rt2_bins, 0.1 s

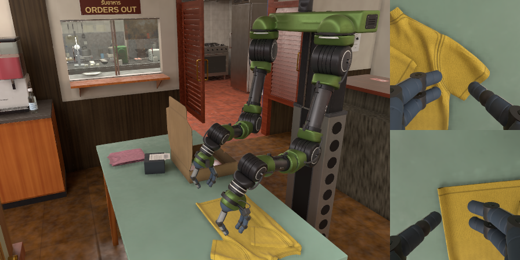R 555 41 112, -1 -1 -100, -100 3 1, 33, tips 0 -26 146, 12 24 147, -12 25 147. L 603 363 111, -1 0 -100, 100 -4 -1, 33, tips 0 25 145, 12 -25 147, -12 -25 146. Base. Camera 1082 1131 805, -38 -86 -34, -91 42 -2

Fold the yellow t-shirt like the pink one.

0 133 129 116 128 128 128 188 128 128 128 128 128 128 128 128 128 133 125 117 128 128 128 189 128 128 128 128 128 128 128 128 128 128 128 128
